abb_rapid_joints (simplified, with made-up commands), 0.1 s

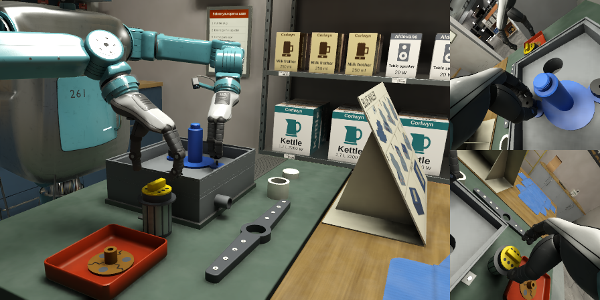R joints 92 53 -87 121 -129 77 -109, 515 -201 131, 0 0 -100, 100 1 0, 68, tips 15 5 124, 23 88 126, 6 88 125. L joints 94 31 -90 97 86 -51 -1, 515 30 112, 0 0 -100, -40 92 0, 20, tips 16 -28 124, 24 -63 126, 6 -64 125. Torso joints 270. Base. Camera 932 -725 348, -45 85 -26, 88 47 3
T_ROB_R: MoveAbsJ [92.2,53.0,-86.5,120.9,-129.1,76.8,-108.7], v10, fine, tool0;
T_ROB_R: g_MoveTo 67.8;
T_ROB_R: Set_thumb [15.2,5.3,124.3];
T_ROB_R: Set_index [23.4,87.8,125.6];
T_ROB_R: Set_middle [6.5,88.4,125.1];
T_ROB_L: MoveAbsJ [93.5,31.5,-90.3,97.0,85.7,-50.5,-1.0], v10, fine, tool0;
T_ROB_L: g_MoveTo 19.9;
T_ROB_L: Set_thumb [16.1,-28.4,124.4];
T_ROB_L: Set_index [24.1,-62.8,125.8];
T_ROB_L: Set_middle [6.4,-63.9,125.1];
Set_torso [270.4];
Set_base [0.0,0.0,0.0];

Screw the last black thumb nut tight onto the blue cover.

T_ROB_R: Set_thumb [15.3,4.8,124.3];
T_ROB_R: Set_index [23.4,88.0,125.6];
T_ROB_R: Set_middle [6.4,87.9,125.1];
T_ROB_L: MoveAbsJ [93.3,31.6,-90.4,97.0,85.6,-50.4,-1.2], v10, fine, tool0;
T_ROB_L: g_MoveTo 5.4;
T_ROB_L: Set_thumb [17.8,-42.5,120.4];
T_ROB_L: Set_index [22.5,-54.3,123.4];
T_ROB_L: Set_middle [6.3,-58.9,123.3];
Set_base [0.0,0.1,0.0];
